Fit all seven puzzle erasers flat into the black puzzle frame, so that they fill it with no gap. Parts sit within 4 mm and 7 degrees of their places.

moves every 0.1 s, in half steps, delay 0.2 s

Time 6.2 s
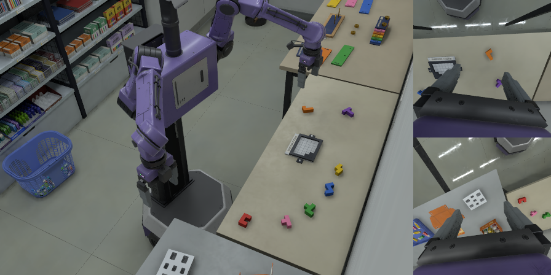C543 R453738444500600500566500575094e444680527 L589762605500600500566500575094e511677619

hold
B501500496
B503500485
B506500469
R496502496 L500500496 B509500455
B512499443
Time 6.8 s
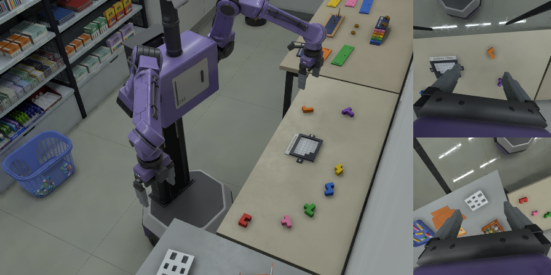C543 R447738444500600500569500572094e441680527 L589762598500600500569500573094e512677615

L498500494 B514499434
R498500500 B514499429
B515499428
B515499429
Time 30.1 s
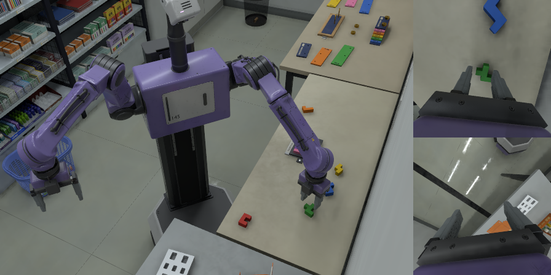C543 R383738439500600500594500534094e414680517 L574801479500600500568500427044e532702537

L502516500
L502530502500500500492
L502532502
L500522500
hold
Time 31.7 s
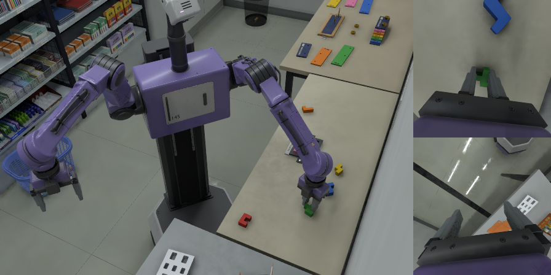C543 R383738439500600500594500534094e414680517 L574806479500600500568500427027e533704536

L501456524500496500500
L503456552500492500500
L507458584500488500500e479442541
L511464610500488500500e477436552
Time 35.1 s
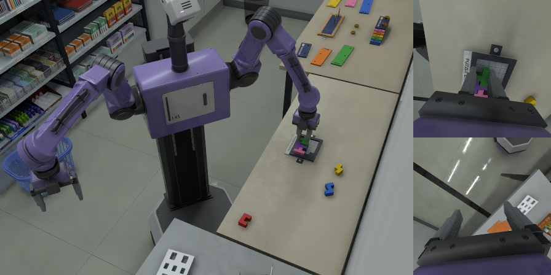C543 R383738439500600500594500534094e414680517 L581804561501600500588499453027e539677570

hold
L500500500
hold
hold
hold
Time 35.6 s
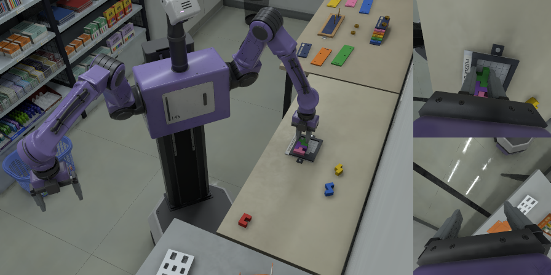C543 R383738439500600500594500534094e414680517 L581805561501600500588499453027e540677570

hold
hold
L500500500500500500510
L500500500500500500506
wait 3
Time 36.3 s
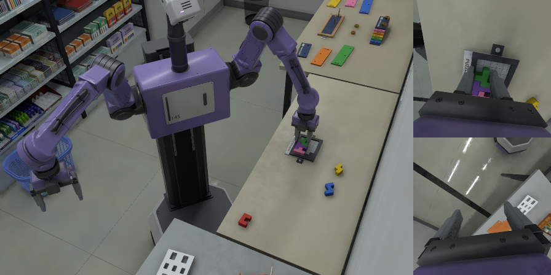C543 R383738439500600500594500534094e414680517 L581805561501600500588499453033e540677569

L500488502
L500472500
L487464481500490500500
L469468456500478500504
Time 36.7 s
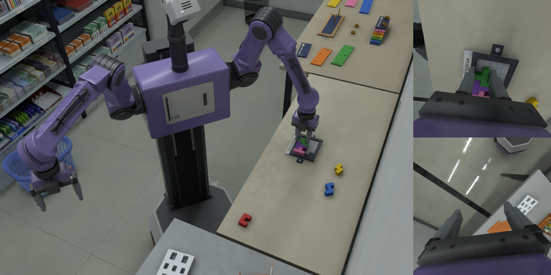C543 R383738439500600500594500534094e414680517 L581803561501600500588499453033e537676570

L447474425500464500500
L434478402500456502506
L423484389500450502500
L419488387500448502505e437512482
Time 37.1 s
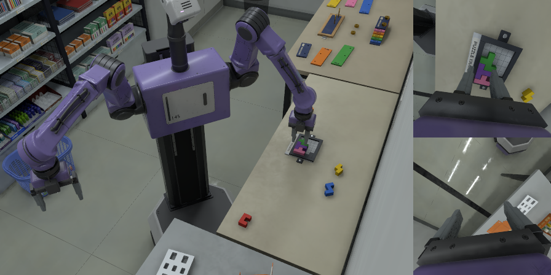C543 R383738439500600500594500534094e414680517 L573797549501600500596499471044e523676566

L417492385498448502500e466506494
L419494385498448502506e488502499
L419496383498448502500e497506490
L421498385498448502500e507508484
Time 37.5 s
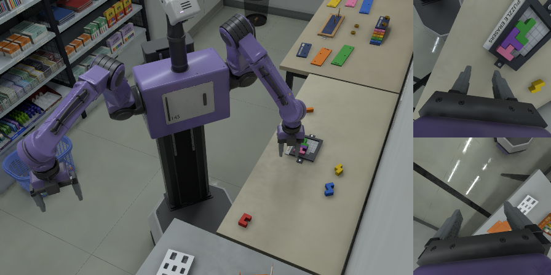C543 R383738439500600500594500534094e414680517 L558796529501600501600499503055e514678563

L441498416498462500500e532500494
L469498456498480500500e563490508
L491498487e586484523
Le592488526
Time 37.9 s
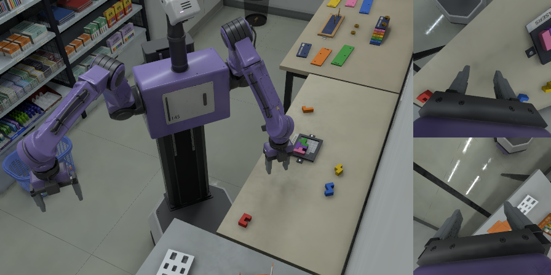C543 R382738439500600500594500534094e414680517 L547795513501600501596499527055e518679562

Le590494526
Le588500525
Le588506525
Le588512525
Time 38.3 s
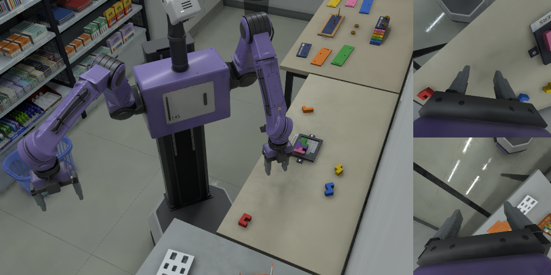C543 R383738439500600500594500534094e414680517 L547795513500600500596500528055e534677566

Le590520526
Le590526526
Le592534526
L496500492500496500504e587542519
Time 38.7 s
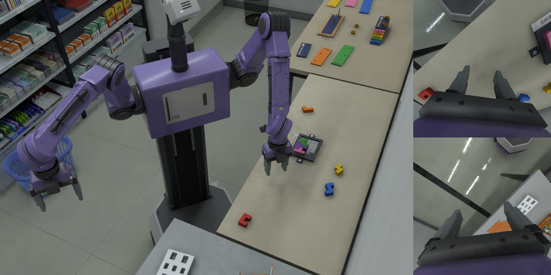C543 R383738439500600500594500534094e414680517 L547795513500600500596500528055e546679570

L473500458500480500500e545538477
L447502419500464500500e486526431
L425504392500452500500e440518402
L415506383500448500500e422520399
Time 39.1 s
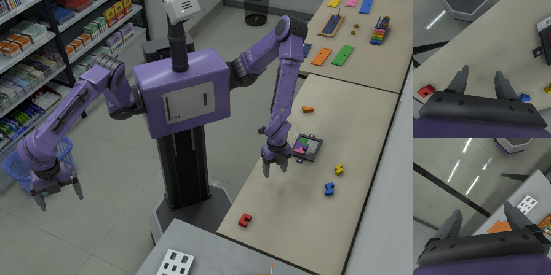C543 R383738439500600500594500534094e414680517 L543795506500600500593500538059e559686568

L415508383498448500500e418528403
L417510385498448500500e416536409
L421514391498450502500e419546417
L425516396498452502500e425552426
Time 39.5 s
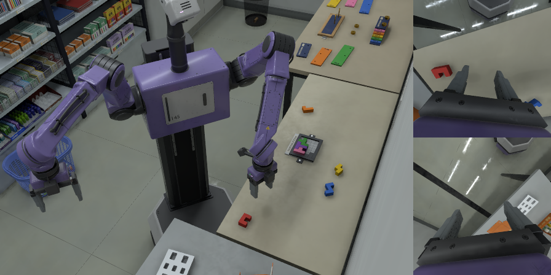C543 R382738439500600500594500534094e414680517 L528797485501600501576499565059e545691550

L437518414498460500500e438550444
L452516435498470500500
L472514464
L489510483
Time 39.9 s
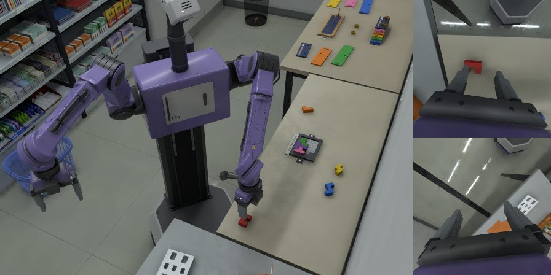C543 R382738439500600500594500534094e414680517 L517800469501600501556499583059e533701538

L498506496498498500500
hold
hold
hold
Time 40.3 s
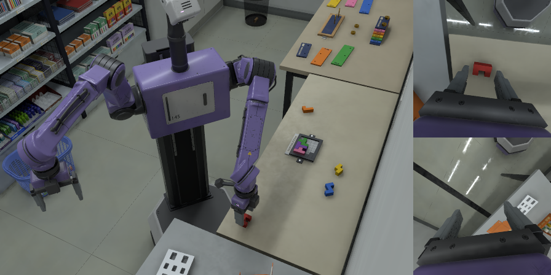C543 R383738439500600500594500534094e414680517 L515801467500600500553500585059e532703537

hold
L500514500
L500528500500500500492
L500530500
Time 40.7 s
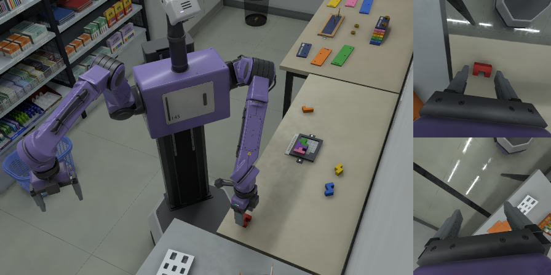C543 R383738439500600500594500534094e414680517 L515802467500600500553500585059e532703537

L502522500
hold
hold
hold
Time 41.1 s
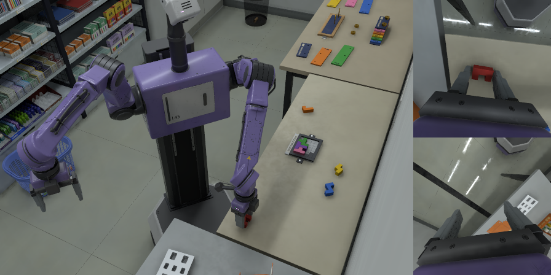C543 R383738439500600500594500534094e414680517 L515806467500600500553499585051e531705535

L500500500500500500486
hold
hold
hold
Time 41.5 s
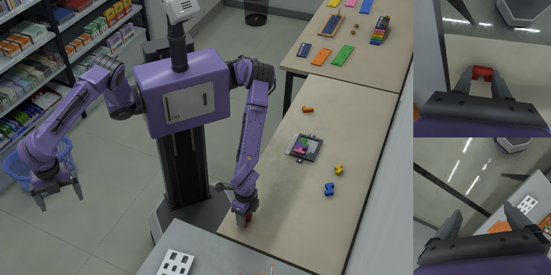C543 R383738439500600500594500534094e414680517 L515806467500600500553499585042e531705535

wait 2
L500484500
L502468506498502500500
L516458525498512500500
L535458550500524500500
L557462579502536500500
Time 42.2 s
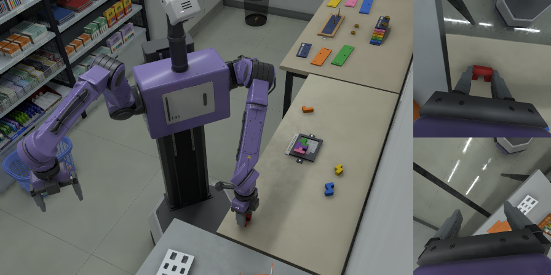C543 R383738439500600500594500534094e414680517 L516803467500600500554500584042e532701538

L574468602502546500500
L581474615502550500500e588446589
L586480621502552500500
L586486621502554500500
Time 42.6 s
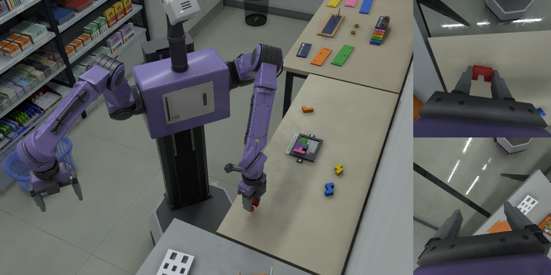C543 R383738439500600500594500534094e414680517 L526796482500600499572500569042e544690550

L586490621502554500500
L586494621502554500500
L586496621502552498500e580502621
L586500621502552498500
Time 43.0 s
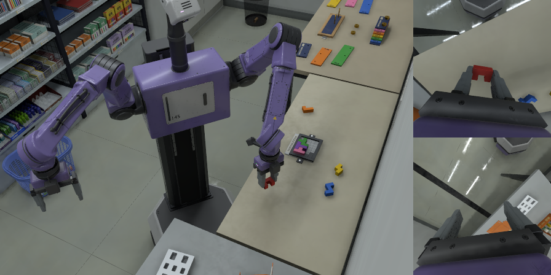C543 R383738439500600500594500534094e414680517 L542794504500600499591501542042e560686570

L583502617502550498500
L562502588502538498500
L538502560504526500500e543536573
L522502537504518500500e574586570
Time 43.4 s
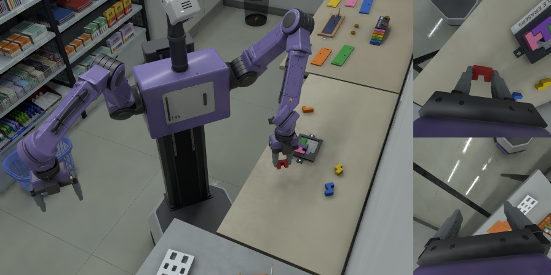C543 R383738439500600500594500534094e414680517 L557793525500600499599501511042e572689593

L516504529504514500500e607656582
L522504525502512498500e610714587
L526502526500510498500e576728569
L528502526500510498500e542712556
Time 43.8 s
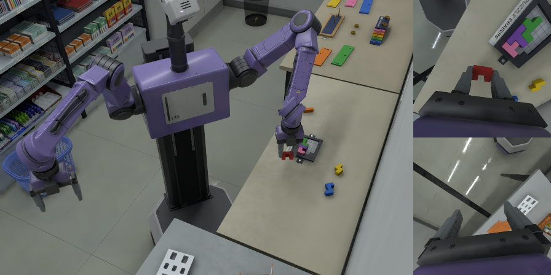C543 R382738439500600501594500534094e414680517 L560794532499600500600501499042e588712608

L524502527500510498500e508678538
L524504533502512498500e488664535
L537506552500524498500e463660550
L557510577500534498500e440640574
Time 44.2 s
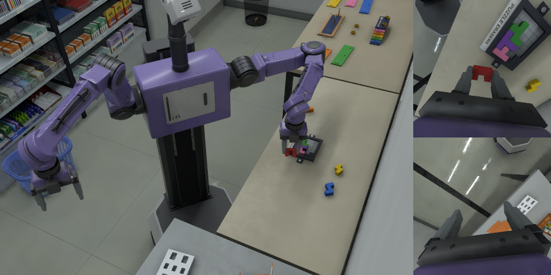C543 R383738439500600500594500534094e414680517 L565794536499600499600501492042e592748617

L574514598502540498500e428598595
L579516607502542496500e420562601
L570518598504540496500e427538591
L555520581504532498500e440522568
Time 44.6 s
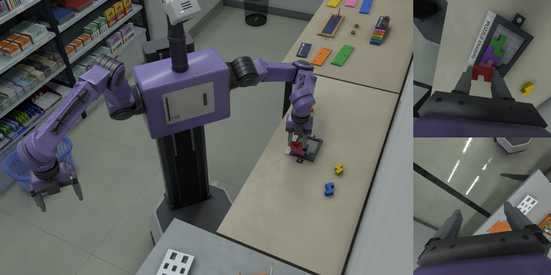C543 R383738439500600500594500534094e414680517 L574795550499600498596500471042e580770632

L537516552504522498500e463508542
L520514527e481498523
L509508509
hold
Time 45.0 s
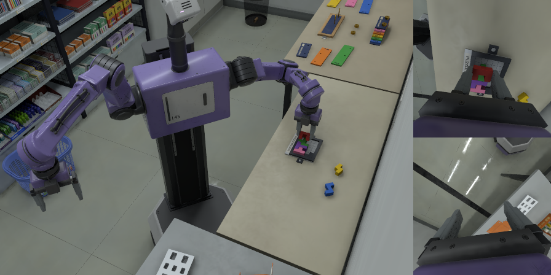C543 R383738439500600500594500534094e414680517 L584798563500600499589499454042e571773641

hold
hold
hold
L502502502e498496506
L502506502500500498500e498494506
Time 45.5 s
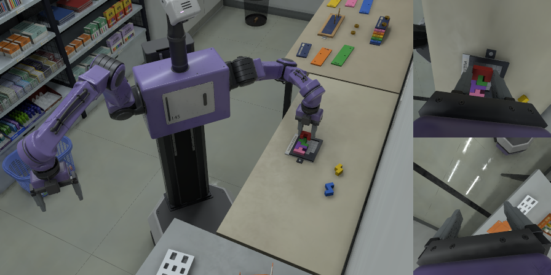C543 R383738439500600500594500534094e414680517 L584799563501600500588499453042e571773641

L500508502e496496506
L500512500e496500504
L500512500
L500500500
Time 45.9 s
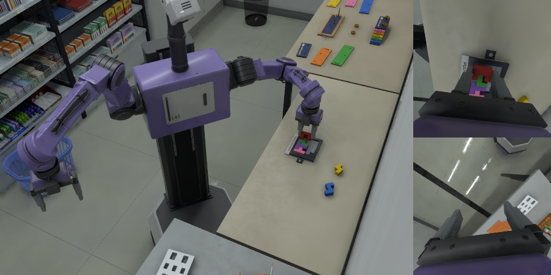C543 R383738439500600500594500534094e414680517 L584801564501600499588499453042e571772642

hold
hold
hold
hold
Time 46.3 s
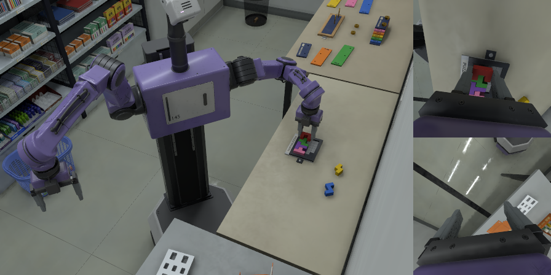C543 R383738439500600500594500534094e414680517 L584801563501600500588499453042e571772643

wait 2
L500496500
L500494500
hold
L500502500
L500510500
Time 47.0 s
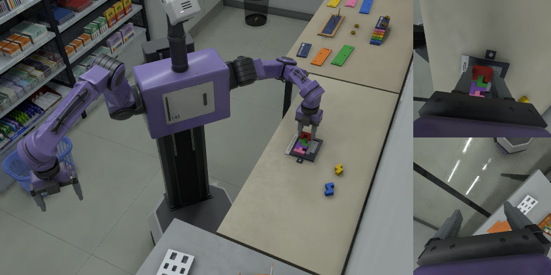C543 R383738439500600500594500534094e414680517 L584800563501600499588499453042e571771643

L500514500
L500514500
L500512500
L500512500500498498500
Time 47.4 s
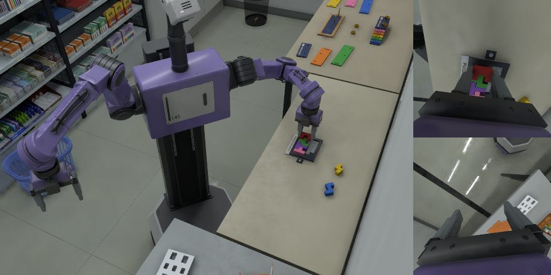C543 R383738439500600500594500534094e414680517 L584802563501600500588499453042e570772643

L498514500
L498512500
hold
hold
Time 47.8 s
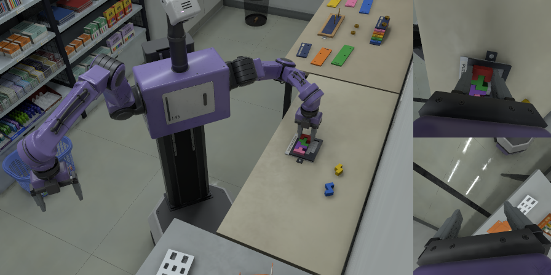C543 R383738439500600500594500534094e414680517 L584804563502600500589498454042e569774643

hold
L500500502500500500510
L500500502500500500506
hold
L500500500
